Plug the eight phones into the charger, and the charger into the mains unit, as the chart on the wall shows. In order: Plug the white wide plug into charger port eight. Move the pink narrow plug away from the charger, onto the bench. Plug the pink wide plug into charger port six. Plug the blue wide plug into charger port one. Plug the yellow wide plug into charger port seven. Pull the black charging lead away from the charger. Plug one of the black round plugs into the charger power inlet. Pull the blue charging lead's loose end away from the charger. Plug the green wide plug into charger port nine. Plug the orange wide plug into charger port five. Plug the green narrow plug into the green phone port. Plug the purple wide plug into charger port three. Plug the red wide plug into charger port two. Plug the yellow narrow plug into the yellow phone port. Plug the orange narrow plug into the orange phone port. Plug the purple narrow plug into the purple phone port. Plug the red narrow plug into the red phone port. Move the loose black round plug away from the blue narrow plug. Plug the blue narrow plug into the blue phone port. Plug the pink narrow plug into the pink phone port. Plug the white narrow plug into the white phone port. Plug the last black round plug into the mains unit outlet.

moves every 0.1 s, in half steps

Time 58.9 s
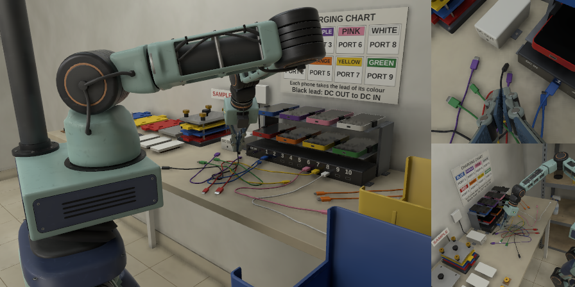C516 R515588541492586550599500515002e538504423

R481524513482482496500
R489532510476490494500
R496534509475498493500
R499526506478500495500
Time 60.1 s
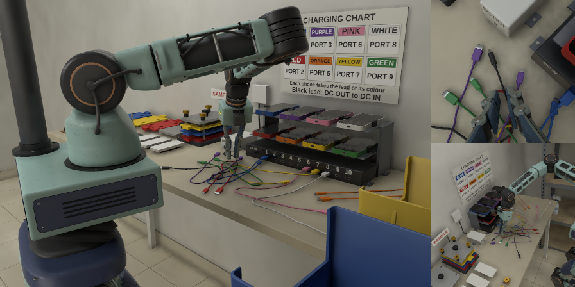C516 R512593544493596529597500524014e534502441

R492476542500500500505
R489484561
R489490565
R491496555
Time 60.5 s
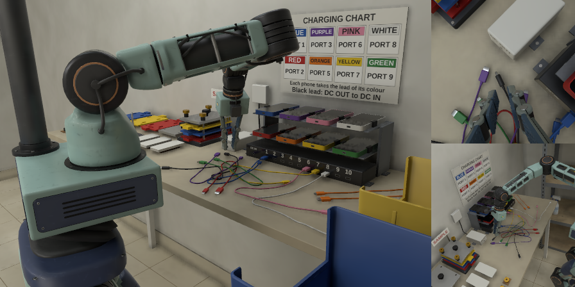C516 R509589556493596528597500524019e531502452

R494498534
R497498516
R500500504500500500500
hold
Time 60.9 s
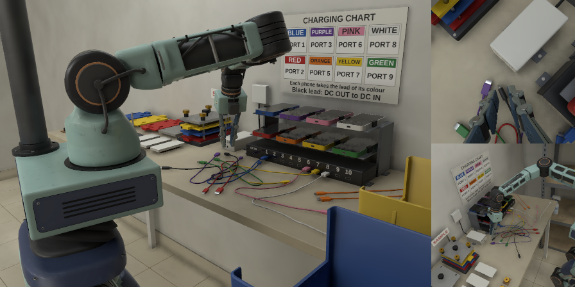C516 R508589561493596528597500524019e529503457

hold
hold
hold
hold
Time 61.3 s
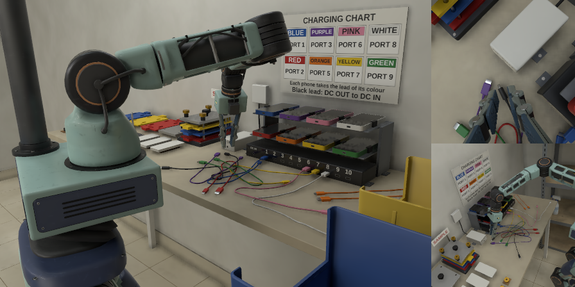C516 R509589561493596528597500524019e529503457

R500500500498496499500
R500498500495492498500
R497498501491484496500e492510518
R497500501489478495500
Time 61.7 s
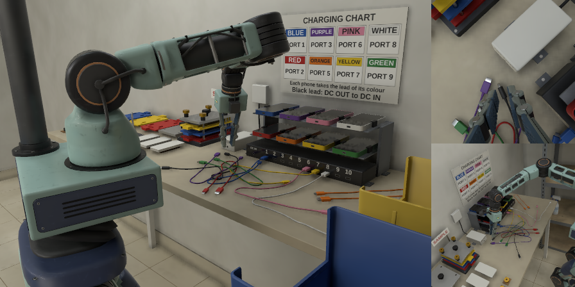C516 R508589561492597524595500531019e528504459

R497500501489476495500
R499498502489476495500
R499500502491482496500
R497502501493488497500
